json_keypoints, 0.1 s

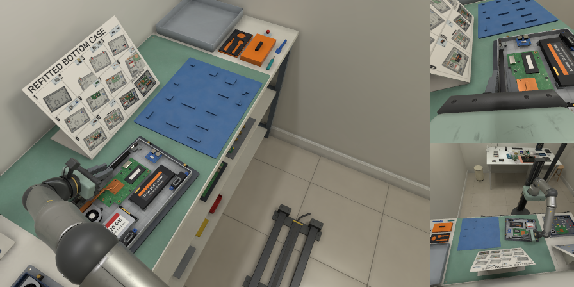R 673 -285 45, -7 -84 -54, -99 11 -5, 17. Base. Camera 137 -13 891, 27 -51 -82, -88 -48 1
{"arm": {"points": [681.4, -183.8, 109.6, 691.6, -286.8, 46.2, 654.8, -282.7, 44.4]}, "base": [0.0, 0.0, 0.000]}

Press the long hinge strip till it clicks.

{"arm": {"points": [685.7, -184.0, 112.7, 692.9, -286.6, 48.0, 656.0, -282.4, 48.0]}}
